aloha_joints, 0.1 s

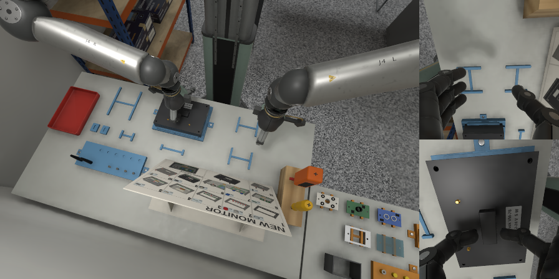R joints 63 28 -110 114 -66 -33 -7, 302 -91 65, -2 4 -100, -100 0 2, 28, tips 0 -24 129, 23 103 129, 0 22 130, -23 103 129. L joints 85 47 -125 126 -60 -25 -23, 330 226 130, -1 0 -100, 99 -11 -1, 69, tips 0 44 145, 23 -43 147, 0 -43 147, -23 -43 147. Torso joints 924. Base. Camera 642 134 789, -33 -11 -94, -27 96 -2
[1.475, 0.826, -2.175, 2.208, -1.041, -0.433, -0.395, 0.55, 0.000, 0.044, 0.145, 0.023, -0.043, 0.147, 0.000, -0.043, 0.147, -0.023, -0.043, 0.147, 1.107, 0.483, -1.926, 1.987, -1.153, -0.579, -0.128, 0.22, 0.000, -0.024, 0.129, 0.023, 0.103, 0.129, 0.000, 0.022, 0.130, -0.023, 0.103, 0.129, 0.924, 0.000, 0.000, 0.000]

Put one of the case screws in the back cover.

[1.476, 0.825, -2.175, 2.208, -1.041, -0.432, -0.394, 0.55, 0.000, 0.044, 0.145, 0.023, -0.042, 0.147, 0.000, -0.043, 0.147, -0.023, -0.043, 0.147, 1.146, 0.507, -1.919, 1.981, -1.151, -0.533, -0.122, 0.15, 0.000, -0.019, 0.129, 0.023, 0.103, 0.129, 0.000, 0.018, 0.130, -0.023, 0.103, 0.129, 0.924, 0.000, 0.000, 0.000]
